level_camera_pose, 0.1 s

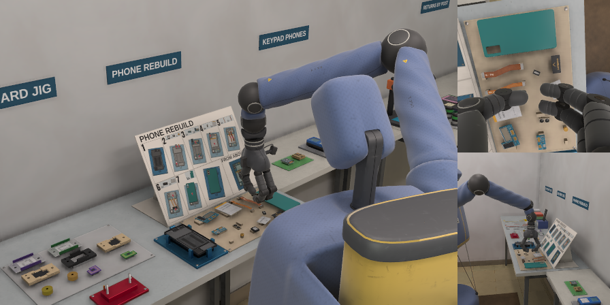R 95 867 1651, 6 100 4, 53 0 -85, 17, tips 0 -20 158, 15 19 160, -15 19 160. Base. Camera 935, 0 40 92, 100 -1 0
R524717663506600504553500415017t500500500i500500500m500500500 B500500500

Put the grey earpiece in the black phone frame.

R524717663505600505566500425017
